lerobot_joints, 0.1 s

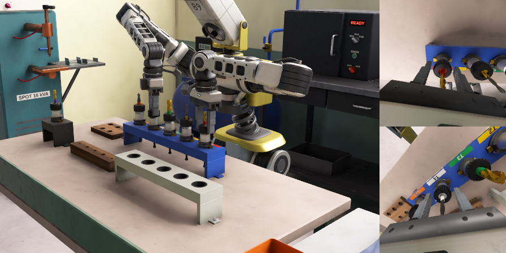R joints 136 28 -120 124 -57 66 102, 319 -88 155, 1 0 -100, 40 91 0, 54. L joints 106 54 -89 132 -73 94 -109, 306 175 149, 0 0 -100, -14 -99 0, 54. Torso joints 346. Base. Camera 1236 1234 561, -61 -74 -28, -77 63 0
{"right_j1.pos": 136.3, "right_j2.pos": 28.0, "right_j3.pos": -120.1, "right_j4.pos": 123.8, "right_j5.pos": -57.2, "right_j6.pos": 66.4, "right_j7.pos": 101.7, "right_grip.pos": 50, "left_j1.pos": 106.0, "left_j2.pos": 54.3, "left_j3.pos": -89.0, "left_j4.pos": 132.5, "left_j5.pos": -73.5, "left_j6.pos": 94.0, "left_j7.pos": -109.2, "left_grip.pos": 49, "t1.pos": 346.3, "forward.pos": 0.0, "left.pos": 0.0, "turn_left.pos": 0.0}

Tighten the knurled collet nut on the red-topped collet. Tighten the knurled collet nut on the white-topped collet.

{"right_j1.pos": 132.4, "right_j2.pos": 29.9, "right_j3.pos": -116.4, "right_j4.pos": 124.0, "right_j5.pos": -60.3, "right_j6.pos": 69.4, "right_j7.pos": 77.4, "right_grip.pos": 50, "left_j1.pos": 108.0, "left_j2.pos": 54.5, "left_j3.pos": -91.6, "left_j4.pos": 132.7, "left_j5.pos": -73.3, "left_j6.pos": 92.5, "left_j7.pos": -83.6, "left_grip.pos": 49, "t1.pos": 348.3, "forward.pos": 0.0, "left.pos": -0.1, "turn_left.pos": 0.0}
